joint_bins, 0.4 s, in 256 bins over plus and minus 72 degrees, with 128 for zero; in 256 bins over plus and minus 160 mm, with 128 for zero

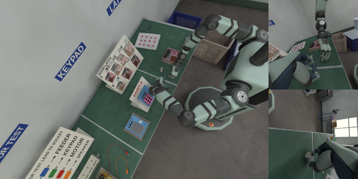R joints 118 -10 17 96 -30 1 -102, 476 83 16, 45 18 -87, -39 92 -1, 8, tips 13 24 104, 13 51 105, 5 38 53, -9 36 47. L joints 112 56 56 92 34 -44 -87, 481 203 109, -32 -28 -91, -52 85 -8, 0, tips 14 -33 90, 17 -42 91, 6 -37 57, -9 -35 50. Torso joints 659. Base. Camera 321 608 1093, 33 -24 -91, -86 -48 -19

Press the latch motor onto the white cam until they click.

127 128 127 127 128 128 128 0 128 128 128 128 128 128 128 128 128 128 128 128 128 128 128 128 128 128 128 0 128 128 128 128 128 128 128 128 128 128 128 128 128 128 128 128
